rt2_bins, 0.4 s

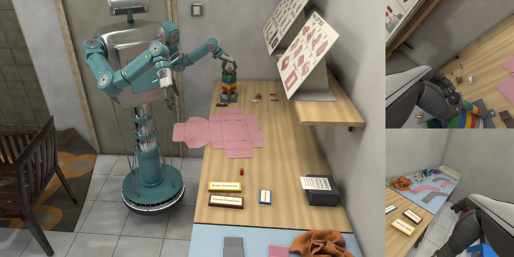R 612 -133 406, 22 21 -95, 72 -70 2, 96, tips 15 -17 120, 21 110 123, 4 111 122. L 204 575 216, 2 3 -100, -50 -87 -3, 32, tips 15 -23 125, 24 -71 126, 6 -71 125. Base. Camera 1591 -772 988, -68 50 -53, 62 79 -5

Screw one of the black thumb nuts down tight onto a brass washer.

0 128 128 128 128 128 128 0 128 128 128 128 128 128 128 128 128 129 127 126 128 128 128 169 128 128 128 128 128 128 128 128 128 128 128 128
